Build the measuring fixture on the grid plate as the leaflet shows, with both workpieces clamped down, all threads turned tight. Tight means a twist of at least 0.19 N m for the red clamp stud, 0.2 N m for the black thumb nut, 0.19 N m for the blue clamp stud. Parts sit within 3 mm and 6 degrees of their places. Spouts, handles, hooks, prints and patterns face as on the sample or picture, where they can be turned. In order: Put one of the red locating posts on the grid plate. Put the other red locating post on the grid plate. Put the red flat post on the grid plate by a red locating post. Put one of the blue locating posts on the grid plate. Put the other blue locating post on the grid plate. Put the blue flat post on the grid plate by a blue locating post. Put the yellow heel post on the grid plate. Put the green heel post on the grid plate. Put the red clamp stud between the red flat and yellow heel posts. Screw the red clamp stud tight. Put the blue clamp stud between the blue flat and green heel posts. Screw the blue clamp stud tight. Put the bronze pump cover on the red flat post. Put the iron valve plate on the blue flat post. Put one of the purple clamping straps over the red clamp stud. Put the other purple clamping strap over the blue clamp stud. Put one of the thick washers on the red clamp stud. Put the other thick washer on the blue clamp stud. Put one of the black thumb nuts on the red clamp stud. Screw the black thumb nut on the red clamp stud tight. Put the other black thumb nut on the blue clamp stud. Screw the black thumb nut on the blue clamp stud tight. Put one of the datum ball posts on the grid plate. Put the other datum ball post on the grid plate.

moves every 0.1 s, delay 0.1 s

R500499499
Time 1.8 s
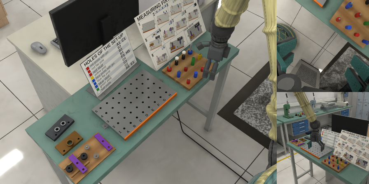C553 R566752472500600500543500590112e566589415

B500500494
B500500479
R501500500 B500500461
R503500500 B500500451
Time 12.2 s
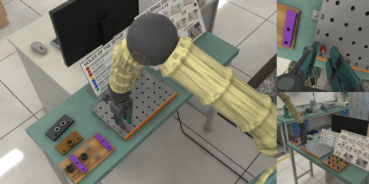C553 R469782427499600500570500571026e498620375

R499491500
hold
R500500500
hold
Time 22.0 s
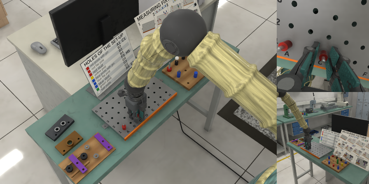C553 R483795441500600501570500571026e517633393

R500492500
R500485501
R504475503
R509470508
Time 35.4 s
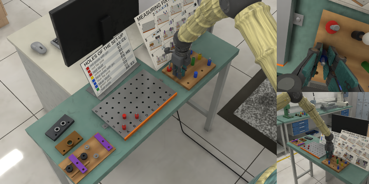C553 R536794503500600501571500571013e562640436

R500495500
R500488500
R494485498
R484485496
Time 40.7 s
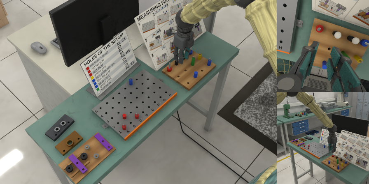C553 R540773511501600500570499571030e567628432

R551503516
R550504515
R550505515
R544505513501501500500
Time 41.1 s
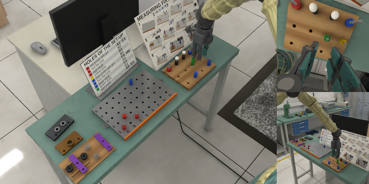C553 R563774517501600500570499571030e582628438

R535506511e519506508
R521508506
R508509502
hold
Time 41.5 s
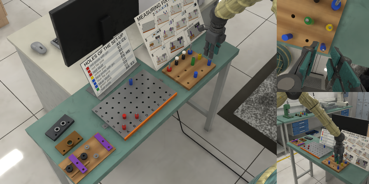C553 R576778522500600501570499571030e591631441

R500501499
hold
hold
R499505499
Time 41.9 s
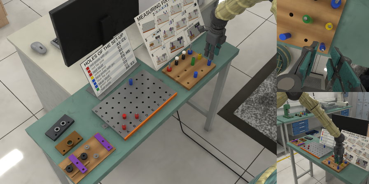C553 R577779521501600501571499571030e591632442

R499511499499500500500
R500517500
R500522500
R500524499
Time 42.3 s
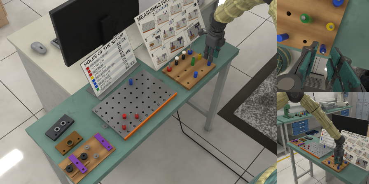C553 R576785521501600500570500571030e591635444

R500522499
R499516499
R499510499
hold
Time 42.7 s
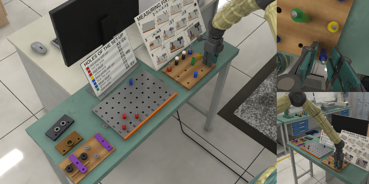C553 R576794521501600500570500571030e590643447

hold
R500499499501500500470
hold
hold
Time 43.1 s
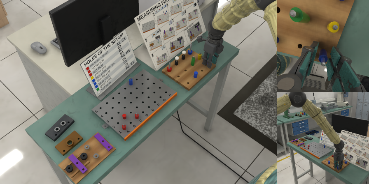C553 R576794521501600501570499571025e590643447

hold
R500498500
R500491500
R499482499
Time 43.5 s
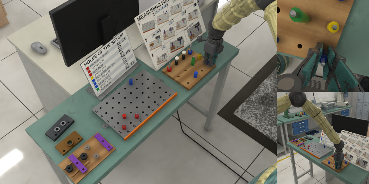C553 R576794521501600501570499571013e590643447

R493473494
R485469489
R472472483
R460479476499500500500
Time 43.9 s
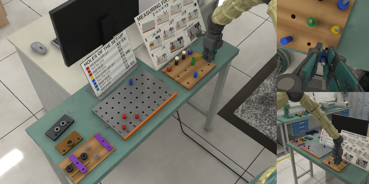C553 R572782519500600501570499571013e589635443

R453486474
R452490477
R451494479
R449495482
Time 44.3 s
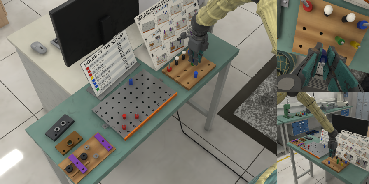C553 R552777508501600500570499571013e577627436

R447496485
R447496489500499500500
R447497492e466509488
R446499495e466512488
